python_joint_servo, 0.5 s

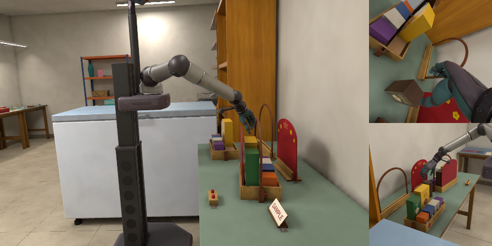R joints 55 83 61 88 -42 25 -88, 615 -33 207, 38 -5 -92, 19 98 2, 78, tips 15 1 125, 21 93 126, 4 93 125, -13 94 121, -28 95 107. Torso joints 896. Base. Camera 386 -1546 523, -9 98 -17, 100 8 -5
arm.servo_j([0.961, 1.456, 1.060, 1.541, -0.735, 0.443, -1.536])
arm.gripper.move(0.078)
arm.move_thumb(0.015, 0.001, 0.125)
arm.move_index(0.021, 0.093, 0.126)
arm.move_middle(0.004, 0.093, 0.125)
arm.move_ring(-0.013, 0.094, 0.121)
arm.move_little(-0.028, 0.095, 0.107)
torso.move(0.896)
base.move(0.000, 0.000, 0.000)

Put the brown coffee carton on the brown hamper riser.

arm.servo_j([0.907, 1.439, 0.940, 1.499, -0.717, 0.313, -1.378])
arm.move_middle(0.004, 0.094, 0.126)
